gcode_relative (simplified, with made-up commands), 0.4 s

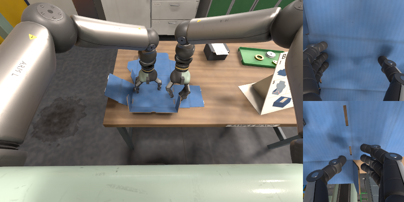R 512 -136 46, -30 2 -96, -1 -100 -2, 28, tips 0 -24 145, 23 22 147, 0 22 147, -23 22 147. L 580 12 19, 1 0 -100, -2 -100 0, 102, tips 0 60 145, 23 -58 146, 0 -59 146, -23 -60 146. Base. Head -1 58. Camera 121 -1 610, 53 -1 -85, -1 -100 0

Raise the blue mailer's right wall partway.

T1 G91 G1 X32.4 Y-26.7 Z29.5 A12.3 B-13.1 C-0.7 S33.8
T1 M100 (thumb) 0.0 -2.5 -0.2
T1 M100 (index) 0.0 2.8 0.1
T1 M100 (middle) 0.0 2.5 0.7
T1 M100 (ring) 0.0 2.7 -0.1
T2 G91 G1 X0.0 Y0.0 Z0.0 A0.0 B0.0 C0.0 S98.3
